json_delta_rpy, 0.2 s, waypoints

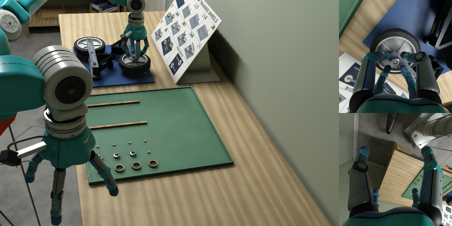R 460 -210 1174, -1 0 -100, -7 100 0, 126, tips 0 -73 123, 72 0 123, 0 72 123, -72 0 123. L 341 664 941, 0 0 -100, -86 -50 0, 33, tips 0 24 123, 23 0 123, 0 -23 124, -24 0 123. Base. Camera 666 -617 1677, -10 79 -61, 98 19 9

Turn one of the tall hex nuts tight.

{"right": {"position": {"x": 0.2, "y": 0.0, "z": -0.1}}, "left": {"position": {"x": -0.4, "y": -0.2, "z": -0.2}, "rotation": {"roll": 0.0, "pitch": 0.0, "yaw": 3.5}, "thumb": {"thumb_x": 0.0, "thumb_y": 0.0, "thumb_z": 0.4}, "index": {"index_x": 0.4, "index_y": 0.0, "index_z": -0.6}, "middle": {"middle_x": 0.0, "middle_y": -0.5, "middle_z": 0.5}, "ring": {"ring_x": -0.6, "ring_y": 0.0, "ring_z": -0.1}}, "base": {"forward": 0.0, "left": 0.1, "turn_left": 0.0}}
